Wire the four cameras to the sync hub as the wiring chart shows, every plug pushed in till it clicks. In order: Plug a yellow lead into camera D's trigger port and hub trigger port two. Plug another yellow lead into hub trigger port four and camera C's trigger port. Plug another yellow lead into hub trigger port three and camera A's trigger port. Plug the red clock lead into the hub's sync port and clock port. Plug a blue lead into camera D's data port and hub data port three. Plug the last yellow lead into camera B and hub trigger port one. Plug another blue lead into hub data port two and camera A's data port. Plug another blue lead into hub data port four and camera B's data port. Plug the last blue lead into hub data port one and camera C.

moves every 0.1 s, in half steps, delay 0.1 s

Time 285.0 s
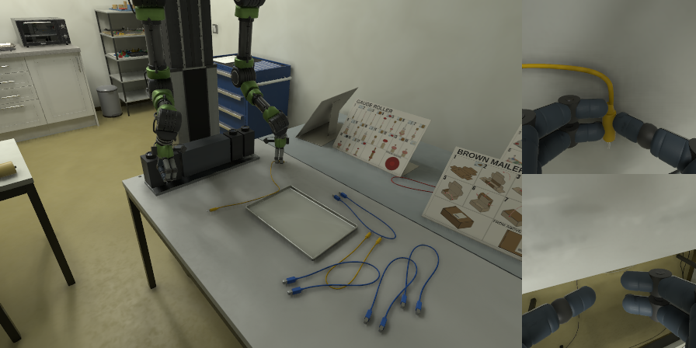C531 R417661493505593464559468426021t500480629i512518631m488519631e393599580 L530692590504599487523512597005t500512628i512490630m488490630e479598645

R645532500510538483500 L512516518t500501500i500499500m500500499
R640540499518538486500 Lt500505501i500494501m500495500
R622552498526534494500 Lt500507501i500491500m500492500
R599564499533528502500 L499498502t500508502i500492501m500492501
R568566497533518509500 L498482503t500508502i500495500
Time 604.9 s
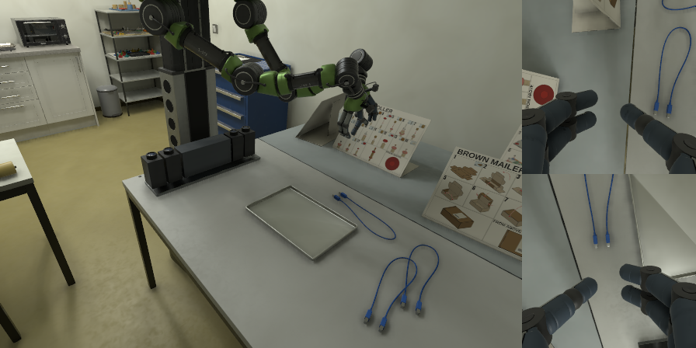C531 R585618514500600500416500446021t500480646i512519646m488519647e488573531 L612615543543586473424518437022t500520646i512481646m488481646e535603608

R497556500e503546497 L499556499e501550499
R497550500e503546497 L497550500e503548497
R496546501e503546497 L497546500e503548497
R496548501e503546497 L496548501e503550497
R496550501e503546497 L497550500e503550497
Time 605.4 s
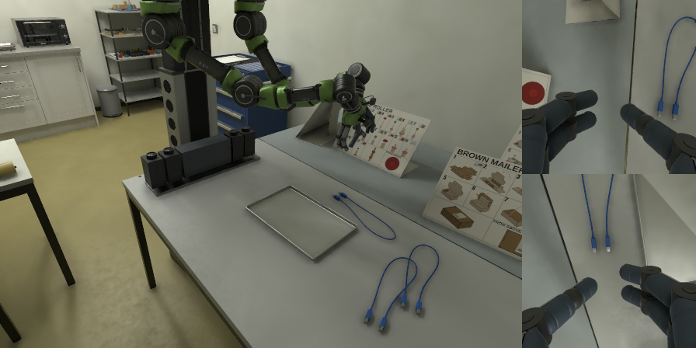C531 R586630514500600500416500446021t500480646i512519646m488519647e488585531 L612628543543586473424518437022t500520646i512481646m488481646e534615608

R497550500e503546497 L497548500e503548497
R496550499e503546497 L497550500e503548497
R496548499e503544497 L497546500e503548497
R494548500e503544497 L497550500e501548499
R496544501e503542497 L497544500e503546497
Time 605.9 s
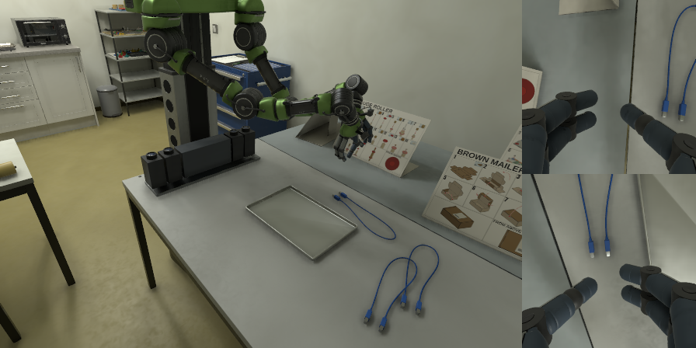C531 R586641514500600500416500446021t500480646i512519646m488519647e488596531 L612638543543586473424518437022t500520646i512481646m488481646e534626608

R497546500e503542497 L497546500e503546497
R497546500e504544499 L497544500e503548497
R497548500e503546497 L497548500e503550497
R497548500e503548497 L497550500e503550497
R497552500e501548499 L497552500e501552499
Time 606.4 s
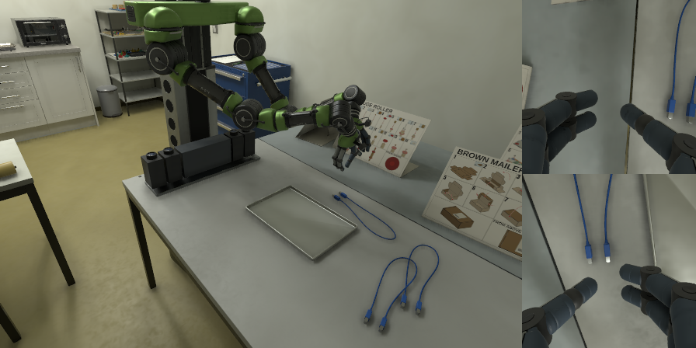C531 R586653514500600500416500446021t500480646i512519646m488519647e488607531 L612650543543586473424518437022t500520646i512481646m488481646e535637608

R496552501e501548499 L497550500e501550499
R496548501e501546499 L497548500e501548499
R496546501e503544497 L497548500e501548499
R497546500e503544497 L497546500e501548499
R497550500e503544497 L497548500e501550499
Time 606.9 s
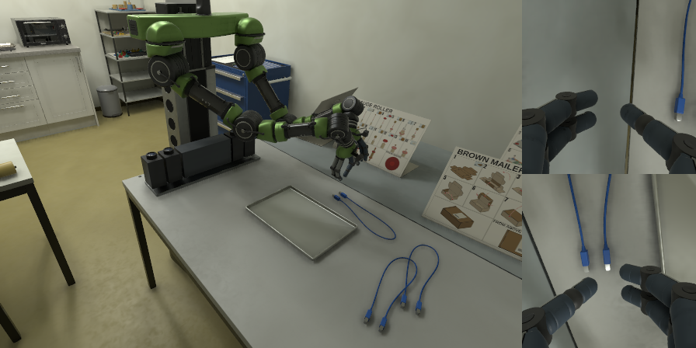C531 R585664514500600500416500446021t500480646i512519646m488519647e488618531 L612662542543586473424518437022t500520646i512481646m488481646e535648608

R497550500e503546497 L497548500e501550499
R497546500e503546497 L497546500e503548497
R497538500e503544497 L497538500e506546497
R497528500e504534499 L497528500e507538496
R497516500e503520497 L497516500e506524497
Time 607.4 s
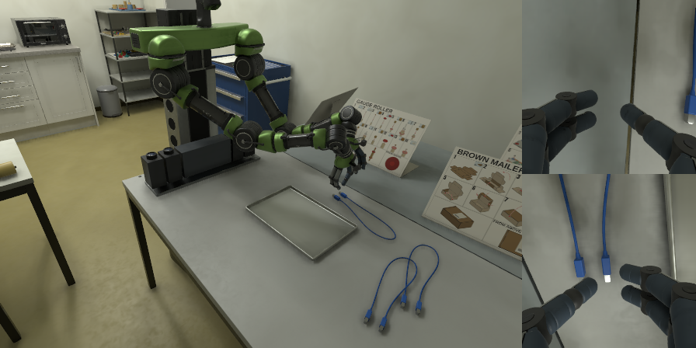C531 R586675514500600500416500446021t500480646i512519646m488519647e489630531 L612672542543586473424518437022t500520646i512481646m488481646e535659608

hold
hold
hold
R494512500504500493500t500502500i500499500m500499500
R492526500509500486500t500506498i500496499m500496499
R489534497512500480500t500503500i500497500m500497500
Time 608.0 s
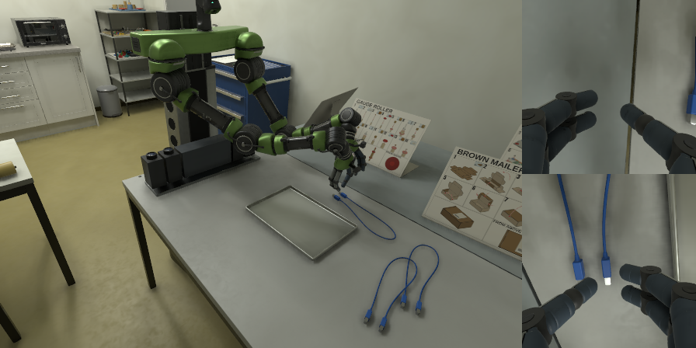C531 R586676514501600500416501446021t500480646i512519646m488519647e488633531 L612673542543586473424518437022t500520646i512481646m488481646e535663607

R489536497513500479500t500506498i500496499m500496499
R489536497515500480500t500499501i500500501m500499501
R490536498515500480500
R490536498513502479500
R490534498512502480500
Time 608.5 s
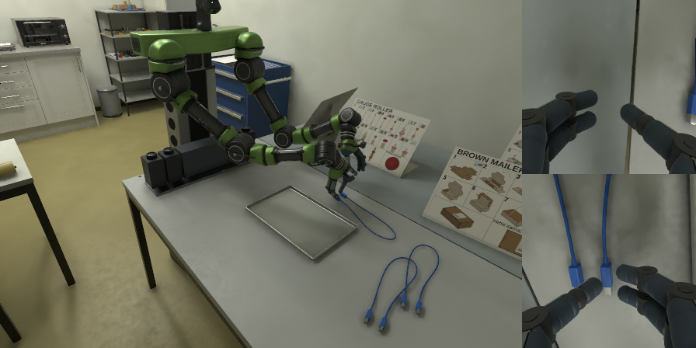C531 R584684513516598510417519447014t500484645i512516647m488515647e480644529 L612673542543586473424518437022t500520646i512481646m488481646e535663607

R492526497509500486500
R496518499
R500510503
R504506507
R507504507 L499500501
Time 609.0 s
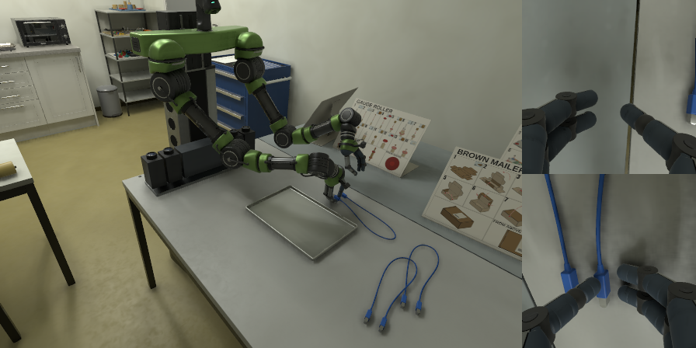C531 R584689513525596516419530449015t500483646i512516647m488515647e476649529 L612673542543586473424518437022t500520646i512481646m488481646e535663607

R508506509
R507506507
R507506507
R506504506497500503500m500500499
R504504507497500506500t500501499
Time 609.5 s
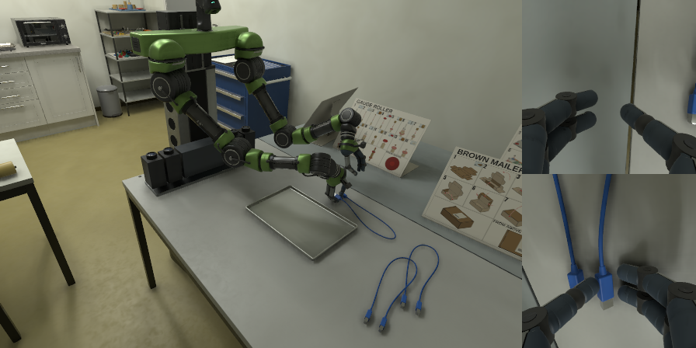C531 R586690515525595516419530449017t500482646i512516647m488515647e477647529 L612674543543586473424518437022t500520646i512481646m488481646e535663607

R503504506491500514500
R503506506487500521500t500501499
R504504504482500528500t500501500i500501500
R503504506482500528500t500499500i500497500m500497500
R500504503485500522500i500496501m500496501
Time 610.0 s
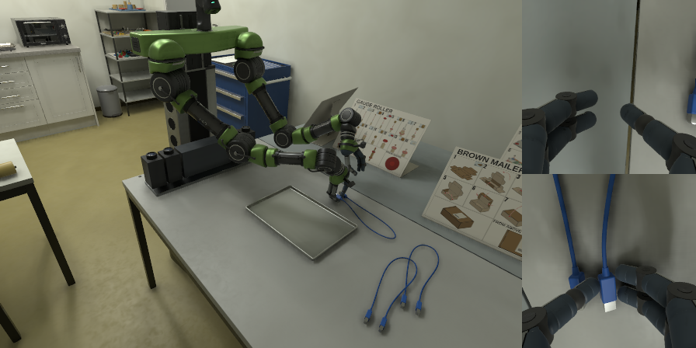C531 R587691515514599509417517447015t500483645i512514646m488515646e483641530 L612673543543586473424518437022t500520646i512481646m488481646e535663607

R497502503490500515500
Ri500496500m500496500
Ri500501500m500498500
Rt500506498i500496498m500496498
Rt500513495i500492496m500492496
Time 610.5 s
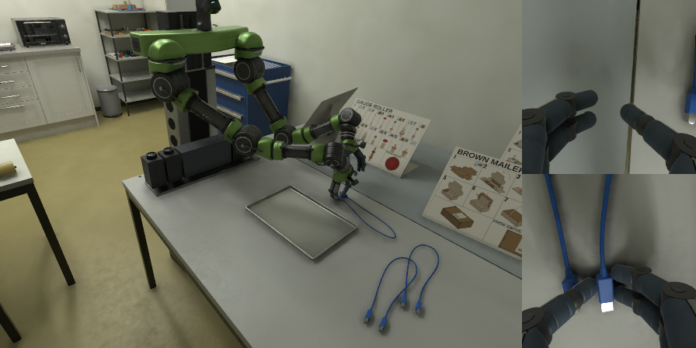C531 R587691516503600502415504447013t500481645i512511647m488511647e488634532 L612674543543586473424518437022t500520646i512481646m488481646e535663607

Rt500518493i500487495m500489495
Rt500516493
Rt500515494m500489496
R497498500
R496490501500498500500
